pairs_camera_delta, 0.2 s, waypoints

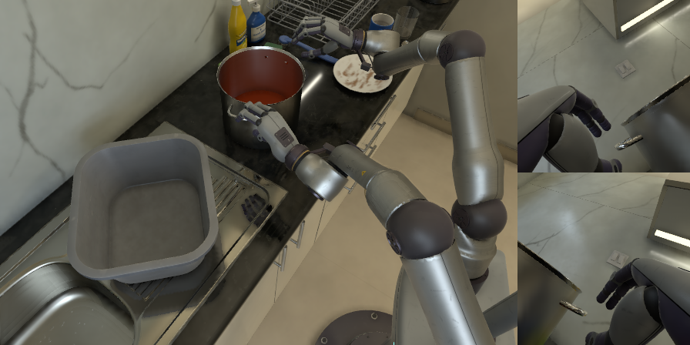R 127 -377 1168, -85 23 47, -52 -54 -67, 43, tips 17 22 137, 25 81 138, 5 81 138, -15 82 134. L -16 -125 983, -60 -20 77, 38 79 49, 42, tips 17 -22 137, 25 -81 138, 5 -81 138, -15 -82 134. Camera 905, 0 -58 -81

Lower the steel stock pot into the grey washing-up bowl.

R: position x=-2 y=+0 z=+1 rotation rx=+0.2 ry=+0.0 rz=+0.2 thumb thumb_x=+0 thumb_y=+0 thumb_z=+0 index index_x=+0 index_y=-1 index_z=+0 ring ring_x=+0 ring_y=+0 ring_z=+0 | L: position x=-3 y=-2 z=+0 rotation rx=-0.3 ry=-0.4 rz=+1.0 grip=+1 thumb thumb_x=+0 thumb_y=+0 thumb_z=+0 index index_x=+0 index_y=+0 index_z=+0 middle middle_x=+0 middle_y=+0 middle_z=+0 ring ring_x=+0 ring_y=+1 ring_z=+0
